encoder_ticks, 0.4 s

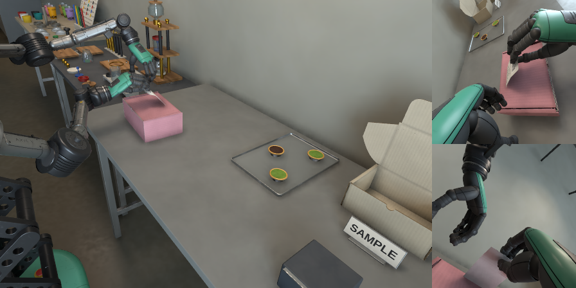R joints 57 -13 -77 67 -55 -74 90, 597 201 162, 88 0 -48, 48 0 88, 0, tips 16 48 122, 21 58 125, 4 58 124, -12 54 121, -28 56 109. L joints 78 40 -43 55 79 -90 -53, 629 329 156, -8 14 -99, -50 85 16, 55, tips 15 -12 124, 21 -82 125, 4 -82 125, -12 -82 122, -28 -84 109. Torso joints 216. Base. Camera 241 -810 594, 48 69 -54, 84 -54 5
2700,1895,1175,2805,1426,1207,3075,0,16,48,122,21,58,125,4,58,124,-12,54,121,-28,56,109,2939,2504,1561,2679,2952,1027,1449,55,15,-12,124,21,-82,125,4,-82,125,-12,-82,122,-28,-84,109,216,0,0,2048

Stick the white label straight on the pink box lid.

2740,1901,1106,2784,1481,1184,3133,0,17,61,116,20,47,121,5,53,122,-12,54,121,-28,56,109,2936,2498,1558,2691,2949,1032,1465,55,15,-12,124,21,-82,125,4,-82,125,-12,-82,122,-27,-84,109,215,0,0,2048
